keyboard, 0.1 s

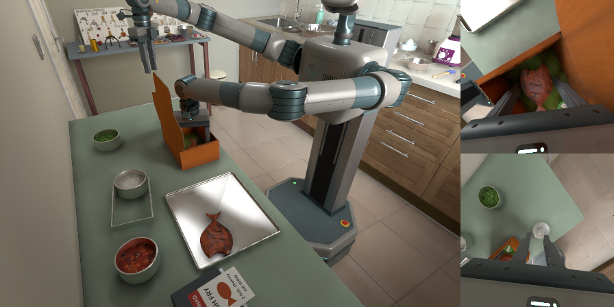R -333 363 1087, 0 100 0, 36 0 93, 34. L -143 600 833, 0 100 0, -99 0 -14, 93. Base. Camera 1477, 0 60 80, 100 0 0

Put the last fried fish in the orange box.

L> r5
